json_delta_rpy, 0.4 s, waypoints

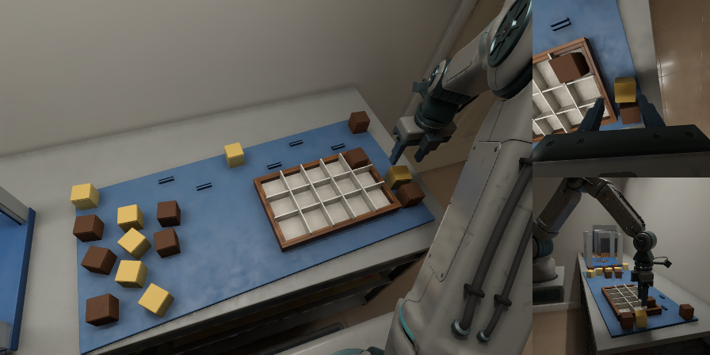R 466 -339 117, 0 1 -100, -17 -99 -1, 54. Base. Camera 130 134 696, 54 -18 -82, -31 -95 1

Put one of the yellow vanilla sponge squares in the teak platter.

{"arm": {"position": {"x": -5.5, "y": -7.2, "z": -29.6}, "rotation": {"roll": -0.2, "pitch": 0.4, "yaw": -2.8}}}
